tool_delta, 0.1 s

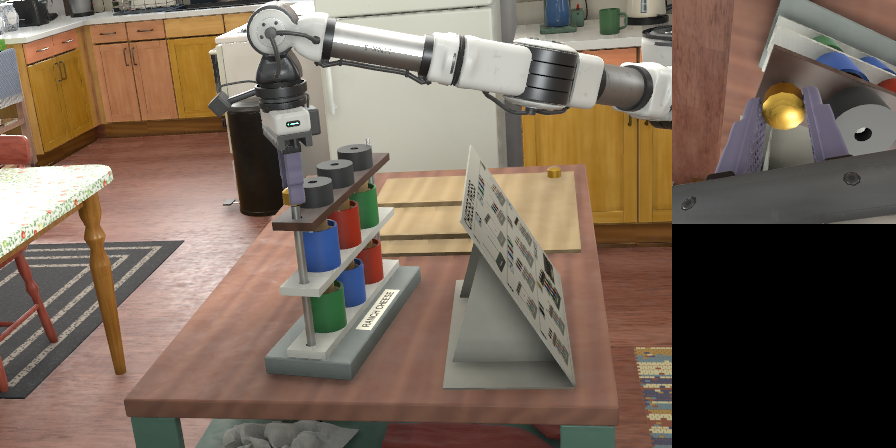R -96 366 1262, 0 100 0, -25 0 97, 30. Base. Camera 1501, -3 31 95, 99 10 0

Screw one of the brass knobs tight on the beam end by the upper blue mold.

R500500504500500505497 B500500500
